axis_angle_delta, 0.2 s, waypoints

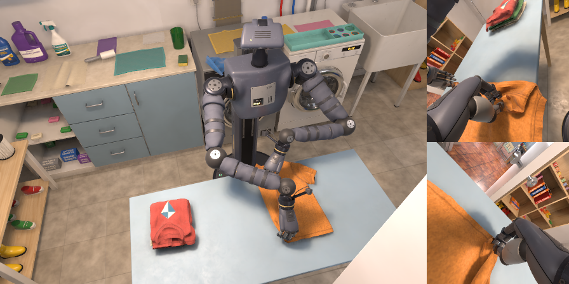R 677 -92 35, -1 -17 -99, 100 -3 0, 0, tips 15 47 121, 19 58 126, 4 55 125, -13 50 122, -27 52 109. L 376 -49 37, 0 0 -100, -62 79 0, 0, tips 18 -46 121, 23 -61 126, 4 -57 125, -13 -53 121, -28 -54 109. Base. Camera 1121 -456 1237, -65 13 -75, 26 96 -6

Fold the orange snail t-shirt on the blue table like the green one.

right position: 0.2 0.4 -0.2; rotation: 1.00 -0.04 0.00 4.5; thumb: 0.4 2.0 -1.0; index: 0.1 -1.8 -0.7; middle: 0.1 -0.8 -0.4; ring: 0.0 0.0 0.0; little: 0.0 0.0 0.0
left position: 0.0 0.1 -0.1; thumb: 0.0 -2.0 -1.0; index: -0.3 1.9 -0.7; middle: 0.1 0.8 -0.4; ring: 0.0 0.0 0.0; little: 0.0 0.0 0.0
base: 0.0 0.0 0.0
